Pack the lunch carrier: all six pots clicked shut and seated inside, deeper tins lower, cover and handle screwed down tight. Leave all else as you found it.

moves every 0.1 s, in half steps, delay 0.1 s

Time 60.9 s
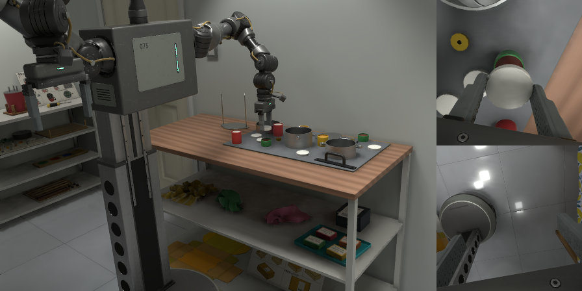C519 R416556470499600500436500423110e362475499 L549639712500600500441500419053e524526748

hold
L500520498
L500538498502500500500
L500546500
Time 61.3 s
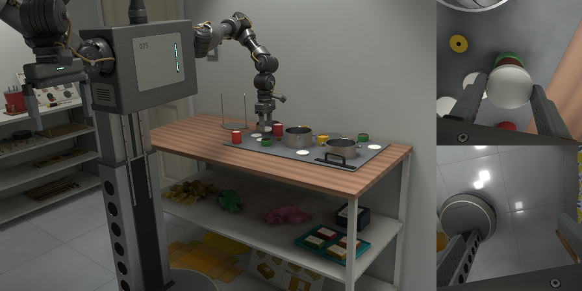C519 R416556470499600500436500423110e362475499 L549643712500600500441500419053e527527747

L500544500
L500534500
L500526502
L498520500
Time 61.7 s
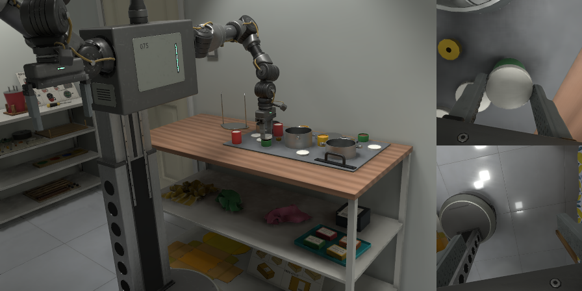C519 R416556470499600500436500423110e362475499 L549650712500600501441500419053e532530744

L498518500
L500518500
L500518500
L500516500
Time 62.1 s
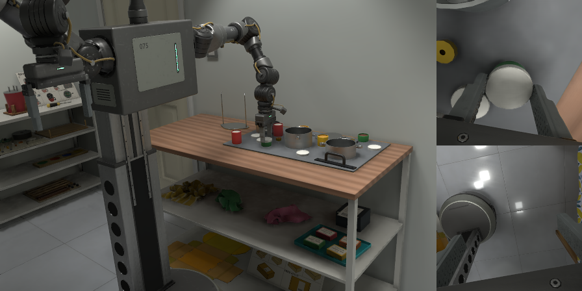C519 R416556470500600500436500423110e362474499 L549653712500600501441500419053e534532743

L500522500
hold
hold
hold
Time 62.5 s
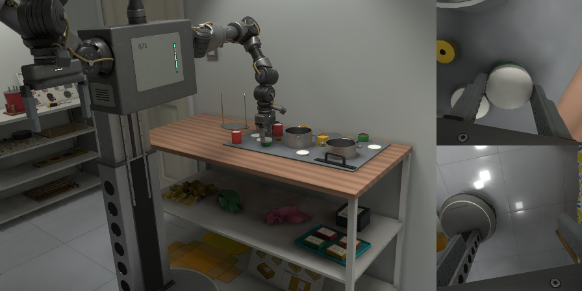C519 R415557469500600500436500423110e362475499 L549653712501600501441501419053e534532743

hold
hold
L500508500
L500494500
L500478500
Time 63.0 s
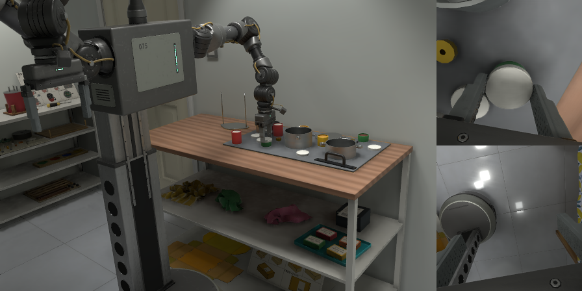C519 R416557470499600500436500423110e362475499 L549653712500600501441501419053e533532743

L500464500
L498458498e472488518
L498460498e470488517
L500468500e481488510
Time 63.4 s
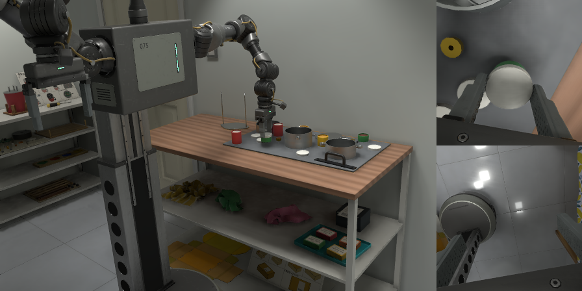C519 R415556470500600500436500423110e362474499 L549645712500600500441500419053e528529747

L502478502e487490507
L502488500
hold
hold
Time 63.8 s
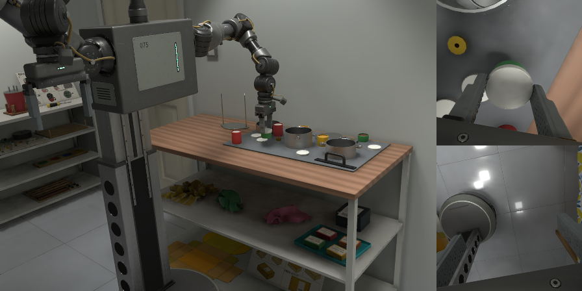C519 R416556470499600500436499423110e362474499 L549642712500600500441500419053e526527748

hold
hold
hold
hold
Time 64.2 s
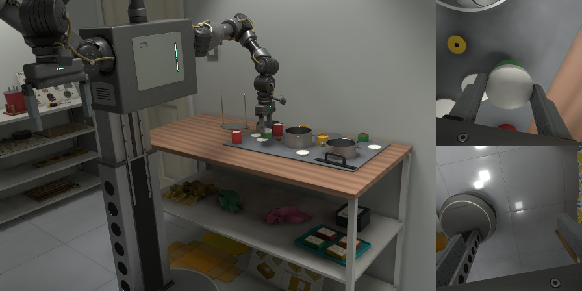C519 R416556470499600500436500423110e362474499 L549642712500600501441500419053e526527748

hold
hold
hold
R502508500502498496466
R506518499505494492500e492508499 L500496500
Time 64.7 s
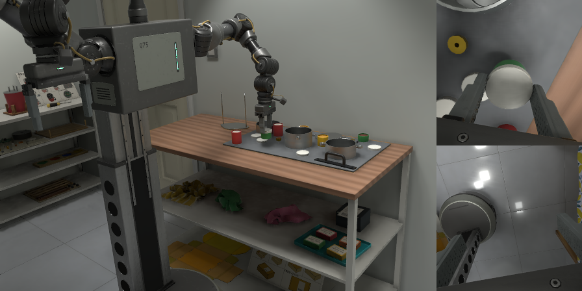C519 R416556470500600500437500423110e361475498 L549642712500600501441500419053e526527748

R511534495507490487500e486518495 L500484498
R515546491508486481500e477538484 L501472492500502500500
R519558492508484477500 L506468478500504500500
R521562492508482475500 L509472463500508500500
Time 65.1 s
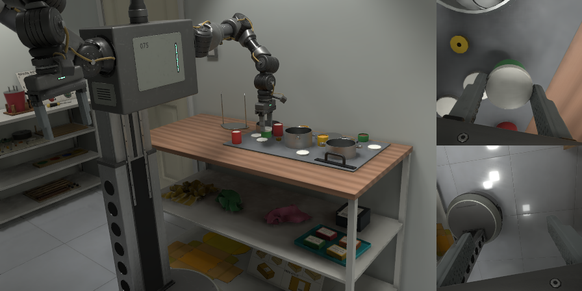C519 R419564469510599506444510418076e357482495 L549639711500600500440500420053e525527748

R525562494509482473500 L512480453500510500500
R528562497509484473500 L515486447500510500500
R530562499507484472500 L517488447500510500500
R528560501504486474500 L517488449500510500500
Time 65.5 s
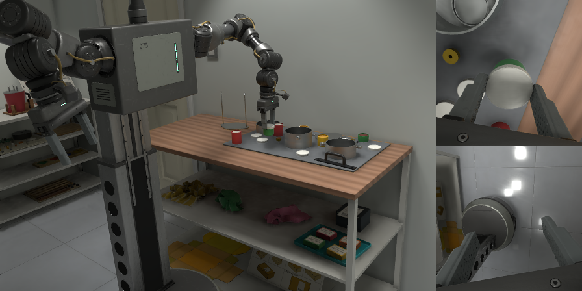C519 R424577468527595514457525413076e351498489 L552635702500600500435500424053e531529745

R530558503504486474500 L515488449500510500500
R532560505505488472500 L515486447500510500500
R533560507503488472500 L515486445500510500500
R535556507501490472500 L515488447500510500500
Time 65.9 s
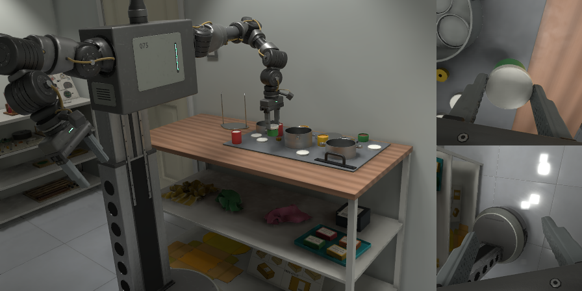C519 R430590469543588521472535411076e347515486 L555632691500600500430500429053e539533740

R537556511500490474500 L515488447500512500500
R537556513498492474500 L515488447500512500500
R539554514498492474500 L515486447500510500500
R541554516498492474500 L515486447500510500500
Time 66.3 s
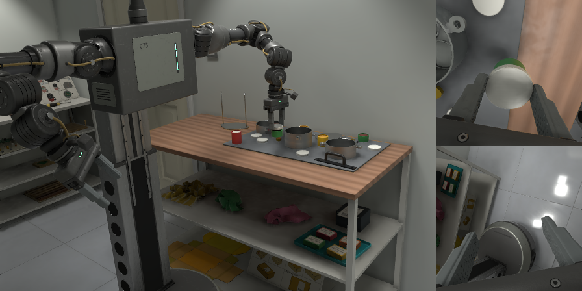C519 R437601471557578524485539409076e345532485 L558629680500600500424500435053e547536732

R541554518498494476500 L513486447500510500500
R542554520498496476500 L509488447500512500500
R544552522496496476500 L507488446500512500500
R546550526496496476500 L503488446500510500500
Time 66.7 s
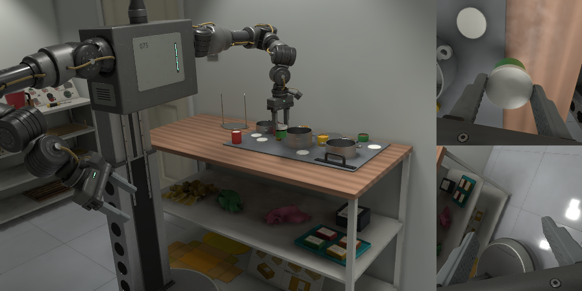C519 R446613475569567527497540408076e345549487 L561627669500600500419500441053e555539724

R546548528496498476500 L501486446500510500500
R546546528496500478500 L499486446500512500500e535500451
R547546533496500478500 L495486445500512500500e535492449
R549544533494500477500 L493486445500510500500e535486443
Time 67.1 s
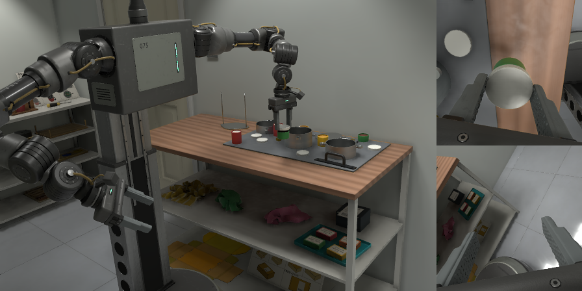C519 R456623481579555526505537407076e347566491 L561624658500600500415500447053e562540713

R551542537494502479500 L491486447500510500500e531488445
R551540537496502480500 L489486447500512500500e529484446
R552538541494502479500 L485486448500512502500e527478444
R552538543494502481500 L485486448500512500500e528476436
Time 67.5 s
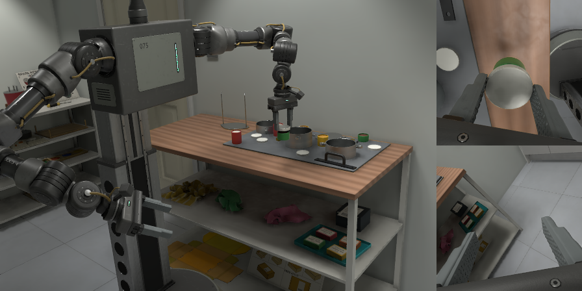C519 R466632488587543524510532406076e352583498 L559621646500600500411500454053e568536702

R552534545494504483500 L485486448500510500500e524474438
R554532547494504483500 L483486446500510500500e524470436
R555528551496504484500 L483486448500510502500e518470435
R555526551496504484500 L483486448500512500500e516468433
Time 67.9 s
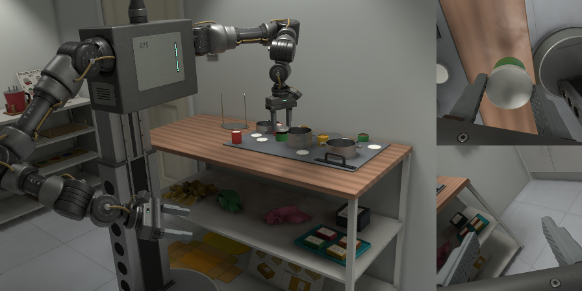C519 R478639498592533520512527404076e358596506 L556618636500600500408500461053e573531688

R557524554493506485500 L485486448498512500500e510464433
R557522556493506487500 L485486448498510500500e508466436
R555518557493506487500 L485486448500510500500e506466434
R557514560493506487500 L483486448500512500500e504472434
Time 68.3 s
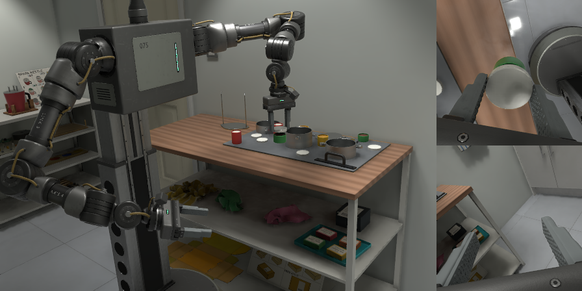C519 R488643508595525516511522403076e364606513 L553616626500600500405500468053e575525678

R559512562495506487500 L483486448500512500500e502480438
R559508562495506489500 L485486448500510500500e501484444
R558506566493506489500 L485486448500510502500e496476439
R558500568493506489500 L485486446500510502500e492468437
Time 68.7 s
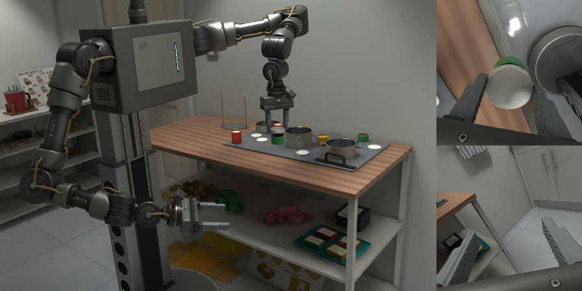C519 R502646522598516511508516402076e375617527 L549613614500600500403500476053e575519661

R558498570495506491500 L483488446500512500500e492472439
R558494570495506491500 L483488448498512500500
R558490570495506493500 L485490448498510500500
R557486574495506493500 L485492448500510500500
